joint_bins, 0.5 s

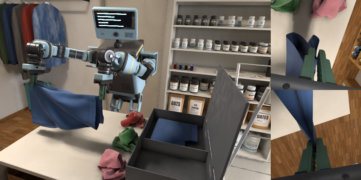R joints 128 25 -98 51 -84 87 -65, 689 -267 1115, 23 0 -97, 97 0 23, 5. L joints 113 14 -58 49 62 -103 -61, 687 184 1116, 23 0 -97, 97 1 23, 7. Torso joints 444. Base. Camera 1412 606 1467, -89 -30 -35, -33 94 4

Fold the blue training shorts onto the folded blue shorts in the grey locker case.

131 122 129 116 127 129 124 14 136 121 128 111 125 133 118 10 128 128 128 128
